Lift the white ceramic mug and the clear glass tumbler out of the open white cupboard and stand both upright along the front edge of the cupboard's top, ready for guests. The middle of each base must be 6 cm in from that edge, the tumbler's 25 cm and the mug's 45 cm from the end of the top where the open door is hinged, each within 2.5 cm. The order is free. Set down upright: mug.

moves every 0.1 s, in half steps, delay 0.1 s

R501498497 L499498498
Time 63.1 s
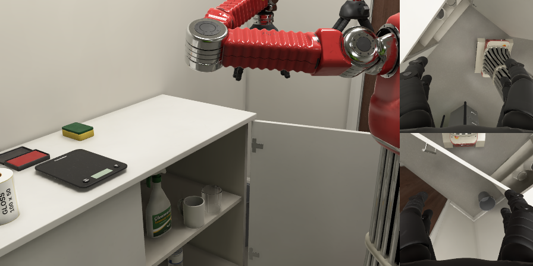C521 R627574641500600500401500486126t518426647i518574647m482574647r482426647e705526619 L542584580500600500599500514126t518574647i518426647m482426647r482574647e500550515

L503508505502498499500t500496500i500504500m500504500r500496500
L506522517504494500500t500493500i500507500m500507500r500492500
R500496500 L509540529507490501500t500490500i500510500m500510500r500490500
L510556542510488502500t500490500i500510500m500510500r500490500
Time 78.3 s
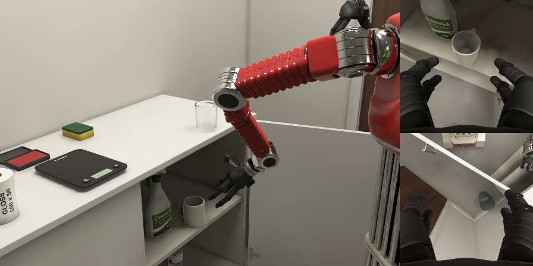C521 R627574641500600500401500486126t518426647i518574647m482574647r482426647e705526619 L509704608433571519527500596094t519555647i518445647m482445647r482555647e521592563

L471556504
L478544501
L484530503
L491514500
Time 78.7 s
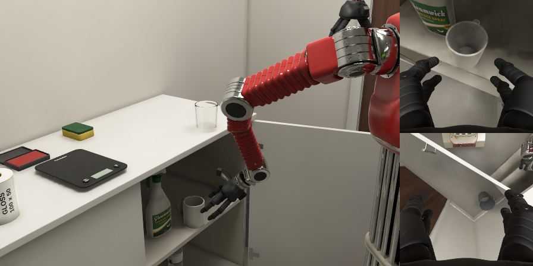C521 R627574641500600500401500486126t518426647i518574647m482574647r482426647e705526619 L504715609433571519528500596094t519555647i518445647m482445647r482555647e526599564

hold
hold
hold
L486502504
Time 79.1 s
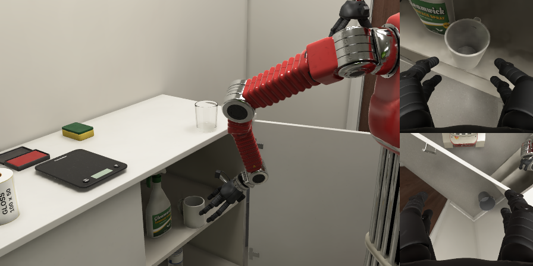C521 R627574641500600500401500486126t518426647i518574647m482574647r482426647e705526619 L503715609433572519528500596094t519555647i518445647m482445647r482555647e526600564

L471506509
L464508508
L462508509
L463508510
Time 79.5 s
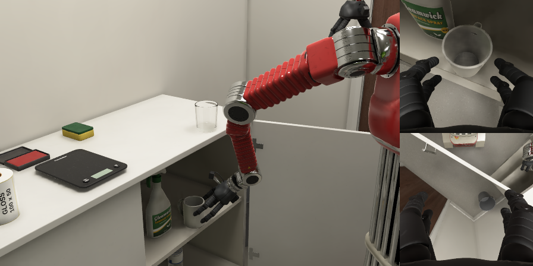C521 R627574641500600500401500486126t518426647i518574647m482574647r482426647e705526619 L496718611433572519528500596094t519555647i518445647m482445647r482555647e527602564

L465506510
L472506506
L480504505
L490500502
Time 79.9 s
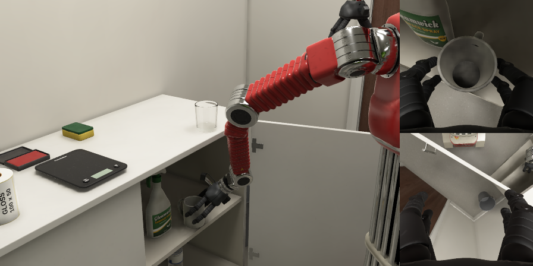C521 R627574641500600500401500486126t518426647i518574647m482574647r482426647e705526619 L490720613433572519528500596094t519555647i518445647m482445647r482555647e529604564

hold
hold
Lt500495500i500501500m500502500r500499500
Lt500491500i500504500m500505500r500496500
Lt500493500
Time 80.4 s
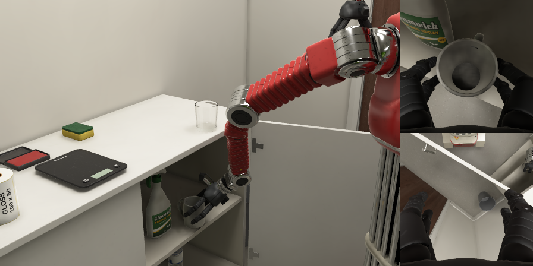C521 R627574641500600500401500486126t518426647i518574647m482574647r482426647e705526619 L489720613433572519528500596088t519550647i518446647m482447647r482554647e529604564

Lt500498500i500504500m500505500r500496500
Li500504500m500505500r500496500
Li500504500m500505500r500496500
Lt500499500i500504500m500505500r500496500
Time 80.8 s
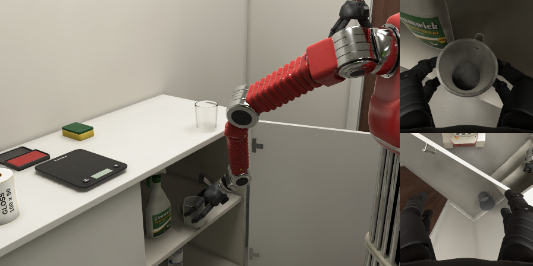C521 R627574641500600500401500486126t518426647i518574647m482574647r482426647e705526619 L489720613433572519528500596081t519548647i518451647m482453647r482549647e529604564

Lt500497500i500505500m500505500r500496500
Lt500497500m500505500r500496500
Lt500497500i500505500m500505500r500495500
Lt500497500i500505500m500500501r500495500
